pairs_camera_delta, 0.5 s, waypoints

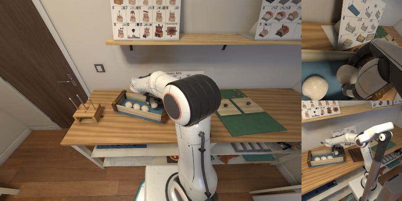R 24 24 848, 1 71 70, 82 -41 40, 50, tips 21 29 177, 34 101 178, 9 101 178, -14 58 92, -30 56 84. Base. Head 0 44. Camera 1615, 0 -72 -70

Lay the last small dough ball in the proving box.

position x=+0 y=+30 z=+30 rotation rx=+0.1 ry=+0.3 rz=+0.3 grip=-4 thumb thumb_x=+0 thumb_y=+3 thumb_z=-1 index index_x=+0 index_y=-1 index_z=+0 middle middle_x=+0 middle_y=-2 middle_z=-1 ring ring_x=+0 ring_y=+0 ring_z=+0 little little_x=+1 little_y=+0 little_z=+0 | head pan=+0.5 tilt=-0.1
